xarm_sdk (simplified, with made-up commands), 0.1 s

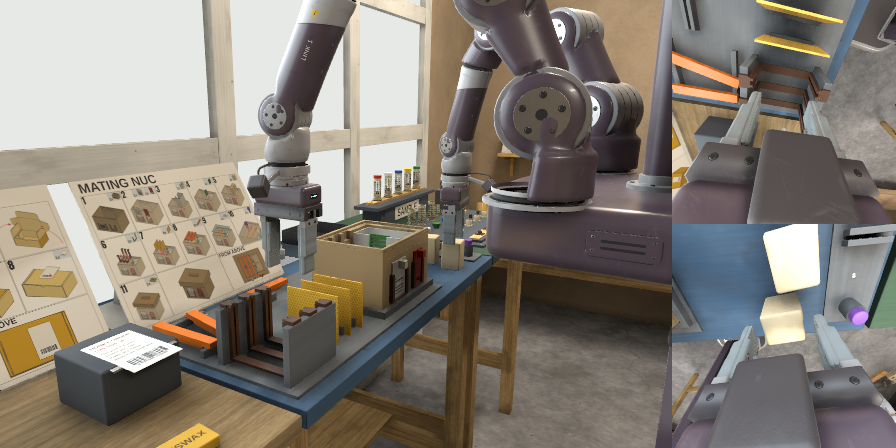R 389 -314 76, -1 0 -100, 18 -98 0, 72. L 402 277 151, 1 -1 -100, -100 -8 -1, 56. Base. Camera -121 855 379, 58 -78 -21, -80 -60 -1
right.set_servo_cartesian([389.4, -313.9, 75.9, -180.0, 0.3, 10.3])
right.set_gripper_position(653)
left.set_servo_cartesian([402.2, 277.2, 150.5, -179.6, -0.4, -85.4])
left.set_gripper_position(507)
base.move(0.0, 0.0, 0.0)

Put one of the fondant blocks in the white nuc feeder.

right.set_servo_cartesian([388.8, -313.9, 67.0, -180.1, 0.1, 10.3])
left.set_servo_cartesian([402.1, 277.4, 150.5, -179.6, -0.5, -85.4])
base.move(0.0, 0.1, 0.0)
